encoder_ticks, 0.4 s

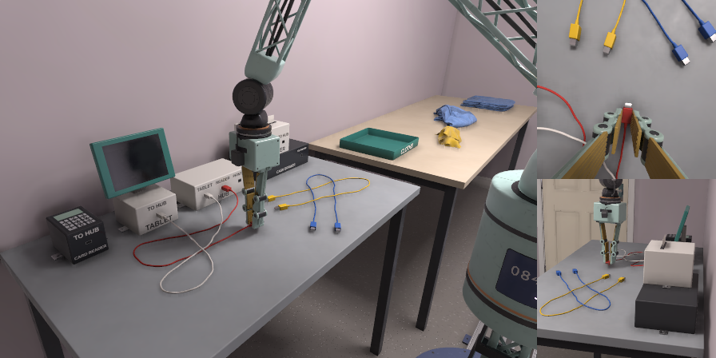R joints 61 45 113 0 23 129, 374 -624 862, 0 0 -100, 19 98 0, 18. Torso joints 159. Camera 1011 -2 1358, -69 -61 -39, -67 74 1
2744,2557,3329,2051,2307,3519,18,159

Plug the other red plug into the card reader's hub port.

2702,2549,3242,2052,2401,3346,0,159
